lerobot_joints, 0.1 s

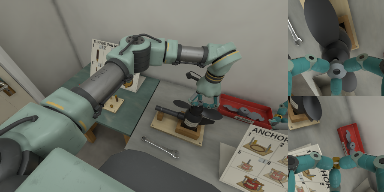R joints 107 70 -101 134 -130 72 -86, 481 -261 343, 57 24 -78, 64 -73 24, 11, tips 0 -14 132, 13 7 132, -12 5 132. L joints 90 4 -93 74 -122 105 49, 535 -43 235, 0 0 -100, 98 21 0, 24, tips 0 21 131, 17 -10 131, -17 -9 131. Torso joints 483. Base. Head 25 48. Camera 98 30 697, 60 28 -75, 42 -91 0
{"right_j1.pos": 107.2, "right_j2.pos": 70.1, "right_j3.pos": -101.0, "right_j4.pos": 133.6, "right_j5.pos": -129.7, "right_j6.pos": 72.1, "right_j7.pos": -85.9, "right_grip.pos": 8, "right_thumb_x.pos": 0.0, "right_thumb_y.pos": -13.5, "right_thumb_z.pos": 131.8, "right_index_x.pos": 12.7, "right_index_y.pos": 6.9, "right_index_z.pos": 132.4, "right_middle_x.pos": -12.2, "right_middle_y.pos": 5.1, "right_middle_z.pos": 132.1, "left_j1.pos": 90.3, "left_j2.pos": 3.7, "left_j3.pos": -93.2, "left_j4.pos": 73.8, "left_j5.pos": -122.1, "left_j6.pos": 105.0, "left_j7.pos": 49.2, "left_grip.pos": 17, "left_thumb_x.pos": 0.0, "left_thumb_y.pos": 21.4, "left_thumb_z.pos": 131.4, "left_index_x.pos": 16.9, "left_index_y.pos": -10.0, "left_index_z.pos": 131.2, "left_middle_x.pos": -16.8, "left_middle_y.pos": -9.2, "left_middle_z.pos": 131.4, "t1.pos": 483.0, "forward.pos": 0.0, "left.pos": 0.0, "turn_left.pos": 0.0, "pan.pos": 25.0, "tilt.pos": 48.0}

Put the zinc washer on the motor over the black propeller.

{"right_j1.pos": 107.2, "right_j2.pos": 70.1, "right_j3.pos": -101.0, "right_j4.pos": 133.7, "right_j5.pos": -129.7, "right_j6.pos": 72.2, "right_j7.pos": -85.8, "right_grip.pos": 0, "right_thumb_x.pos": 0.0, "right_thumb_y.pos": -9.7, "right_thumb_z.pos": 129.3, "right_index_x.pos": 7.7, "right_index_y.pos": 3.3, "right_index_z.pos": 129.4, "right_middle_x.pos": -7.3, "right_middle_y.pos": 3.1, "right_middle_z.pos": 129.5, "left_j1.pos": 89.9, "left_j2.pos": 4.6, "left_j3.pos": -92.5, "left_j4.pos": 74.9, "left_j5.pos": -122.0, "left_j6.pos": 104.4, "left_j7.pos": 49.7, "left_grip.pos": 7, "left_thumb_x.pos": 0.0, "left_thumb_y.pos": 15.8, "left_thumb_z.pos": 128.3, "left_index_x.pos": 8.6, "left_index_y.pos": -5.2, "left_index_z.pos": 126.2, "left_middle_x.pos": -8.2, "left_middle_y.pos": -4.7, "left_middle_z.pos": 126.2, "t1.pos": 483.0, "forward.pos": 0.0, "left.pos": 0.0, "turn_left.pos": 0.0, "pan.pos": 24.9, "tilt.pos": 48.0}
